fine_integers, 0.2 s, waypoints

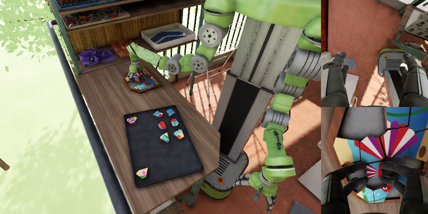R 180 -683 18, -1 0 -100, -92 39 1, 29, tips 18 -24 130, 18 22 130, -18 22 131, -18 -22 131. L 396 290 39, 0 0 -100, 0 -100 0, 126, tips 18 74 147, 18 -74 147, -18 -74 147, -18 74 147. Base. Camera 875 202 872, -51 -48 -72, -68 73 -1
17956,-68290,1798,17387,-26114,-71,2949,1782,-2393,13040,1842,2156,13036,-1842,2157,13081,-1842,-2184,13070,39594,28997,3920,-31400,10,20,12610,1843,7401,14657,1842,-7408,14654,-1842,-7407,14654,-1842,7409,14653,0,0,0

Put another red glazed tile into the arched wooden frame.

17922,-68316,2293,17428,-26177,-58,3076,1786,-2491,13040,1842,2257,13032,-1842,2257,13075,-1842,-2284,13065,39607,28982,3920,-31404,12,3,12610,1843,7402,14656,1842,-7410,14653,-1842,-7409,14653,-1842,7410,14652,-9,-8,1
